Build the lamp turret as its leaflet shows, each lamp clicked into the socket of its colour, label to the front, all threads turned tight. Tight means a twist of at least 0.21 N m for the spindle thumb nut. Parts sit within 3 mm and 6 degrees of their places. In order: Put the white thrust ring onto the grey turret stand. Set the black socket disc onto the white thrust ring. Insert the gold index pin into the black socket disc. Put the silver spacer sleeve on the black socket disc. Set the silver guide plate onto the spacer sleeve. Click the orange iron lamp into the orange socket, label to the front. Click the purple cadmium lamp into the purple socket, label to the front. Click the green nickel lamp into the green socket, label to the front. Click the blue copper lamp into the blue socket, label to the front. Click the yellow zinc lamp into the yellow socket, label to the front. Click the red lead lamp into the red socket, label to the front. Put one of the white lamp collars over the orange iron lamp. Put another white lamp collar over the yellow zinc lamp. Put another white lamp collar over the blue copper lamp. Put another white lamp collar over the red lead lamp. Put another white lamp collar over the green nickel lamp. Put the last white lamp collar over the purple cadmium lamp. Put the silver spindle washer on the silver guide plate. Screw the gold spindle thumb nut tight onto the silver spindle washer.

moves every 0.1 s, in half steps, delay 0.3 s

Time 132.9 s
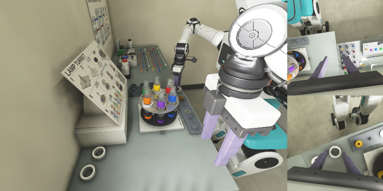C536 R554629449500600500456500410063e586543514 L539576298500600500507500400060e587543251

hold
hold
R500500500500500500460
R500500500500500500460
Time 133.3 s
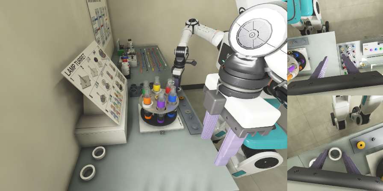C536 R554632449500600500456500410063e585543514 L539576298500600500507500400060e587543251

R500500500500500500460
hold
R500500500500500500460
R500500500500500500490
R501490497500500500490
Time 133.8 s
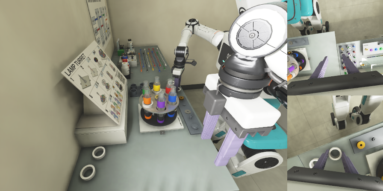C536 R554632449500600500456500410052e585543514 L539576298500600500507500400060e587543251

R501470493500500500490
R497450477
R495434453
R494426434e452444457
R492426426e449440447
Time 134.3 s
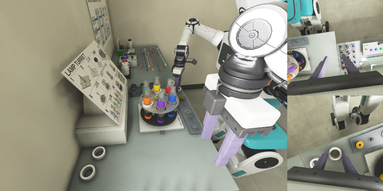C536 R554628448500600500456500410052e584540513 L539576298500600500507500400060e587543251

R491428424e452446444
R488430423e456448439
R486432422e461448437
R485432420e466452432
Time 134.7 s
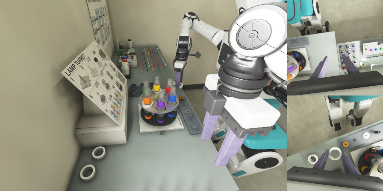C536 R552612434500600501456501410052e573528501 L539576298500600500507500400060e587543251

R484432419
R482434420
R479438419
R477440418e481466422
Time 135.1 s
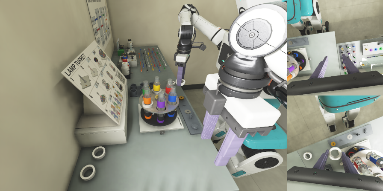C536 R549597416500600501456501410052e565517486 L539576298500600500507500400060e587543251

R470444417
R461450417
R454466427
R452484444
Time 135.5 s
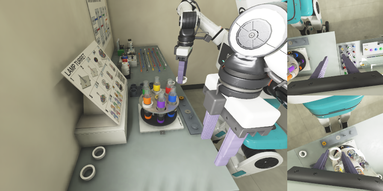C536 R544583398501600501456501410052e560510468 L539576298500600500507500400060e587543251

R460498464
R472506485
R485506496
R493504499
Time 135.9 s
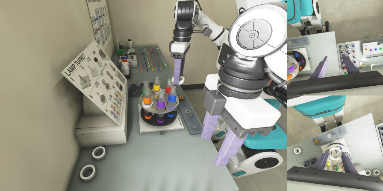C536 R535576383501600500456501410052e556511454 L539576298500600500507500400060e587543251

R497502499
hold
hold
hold
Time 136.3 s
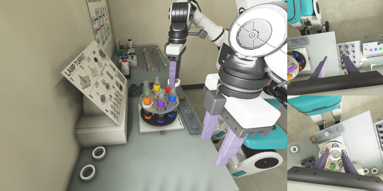C536 R532577382501600500456500410052e555512453 L539576298500600500507500400060e587543251

R500518500
R497538499e496506500
R497544499
R500540500
R500538500
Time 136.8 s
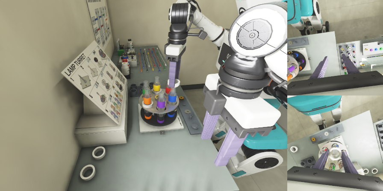C536 R532580382501600500456500410052e554513453 L539576298500600500507500400060e587543251

R500538500
R500546500
R498554501
R498550501
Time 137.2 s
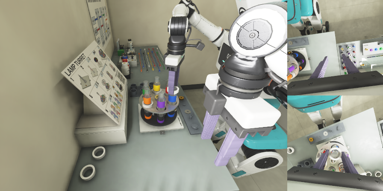C536 R531589382501600500456500410052e552516454 L539576298500600500507500400060e587543251

R500540500
R500528500
R500520500
R498516501
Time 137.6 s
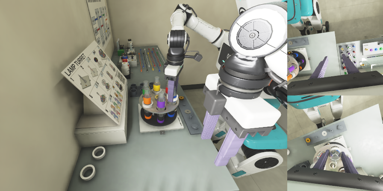C536 R531600382501600500456500410052e550520454 L539576298500600500507500400060e587543251

R498514501
hold
R500504500
hold
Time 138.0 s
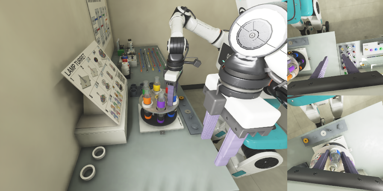C536 R531605382501600500456500410052e549522453 L539576298500600500507500400060e587543251

hold
hold
R500500500
hold
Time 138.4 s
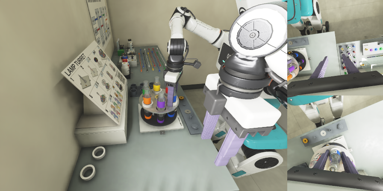C536 R531605382500600500456500410052e549522453 L539576298500600500507500400060e587543251

hold
hold
R500502500500500500511
hold
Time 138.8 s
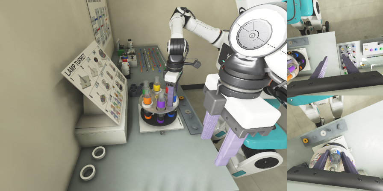C536 R531605382500600500456500410052e549522453 L539576298500600500507500400060e587543251

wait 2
R500496500
R500478500
R499452498
R500424500
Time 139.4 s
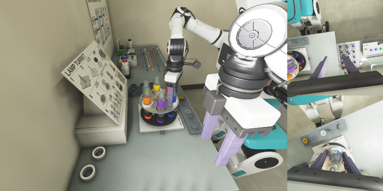C536 R531605382500600500456500410063e549522453 L539576298500600500507500400060e587543251

R500404504
R503400519
R508412538e530464532
R513442570e533474562
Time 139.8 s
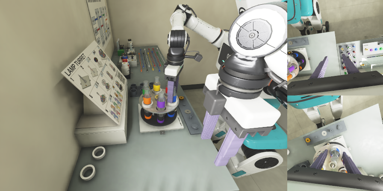C536 R531592382500600500456500410063e552516454 L539576298500600500507500400060e587543251

R516474595e532492587
R519500605e532508596
R519516605e534518595
R518528603e537528591
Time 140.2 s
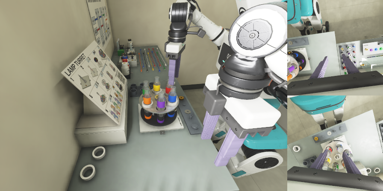C536 R533576394500600500456500410063e559511468 L539576298500600500507500400060e587543251

R517534601e539534588
R516540599e544538583
R517544597e548542579
R516548595e553546574
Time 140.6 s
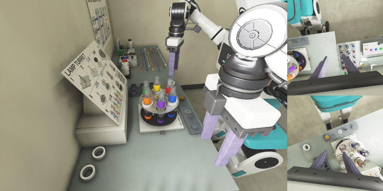C536 R537580417500600500456500410063e567517489 L539576298500600500507500400060e587543251

R515550593
R516554590
R516558590
R515562589
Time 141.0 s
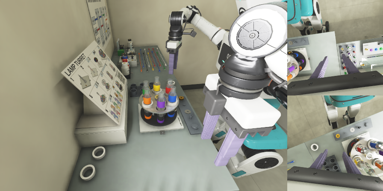C536 R541590438500600500456499410063e579528506 L539576298500600500507500400060e587543251

R514564582
R514570578
R511574571
R509572554
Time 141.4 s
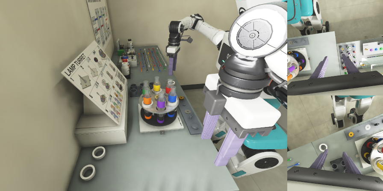C536 R545604458500600500456500410063e594541517 L539576298500600500507500400060e587543251

R506560535
R503540519
R501522506e505500502
R500510500e500496500
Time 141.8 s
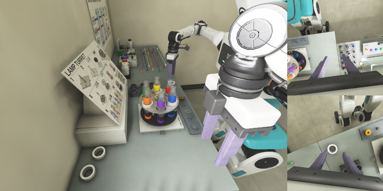C536 R547619471500600500456500410063e604550521 L539576298500600500507500400060e587543251

R500504500e500496500
hold
hold
R500502500
